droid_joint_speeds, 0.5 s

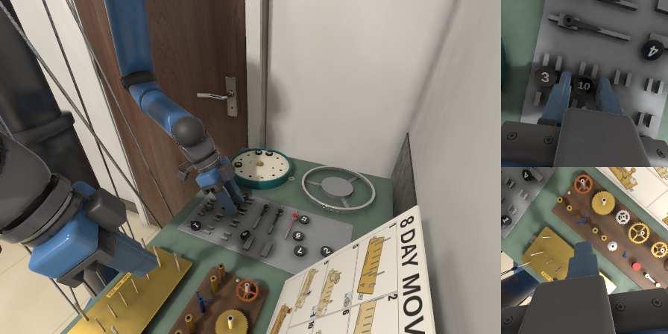R joints 21 -20 140 25 -105 -53, 345 -219 189, 34 31 -89, 67 -74 0, 0. L joints -35 -25 111 -16 -62 35, 353 93 22, 49 -4 -87, -8 -100 0, 34. Torso joints 792. Base. Camera 544 -371 477, -25 79 -56, 96 29 -2

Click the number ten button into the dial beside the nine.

[0.00, 0.00, 0.00, 0.00, 0.00, 0.00, 1.00, 0.00, 0.00, 0.00, 0.00, 0.00, 0.00, 1.00, 0.000, 0.000, 0.000, 0.000]
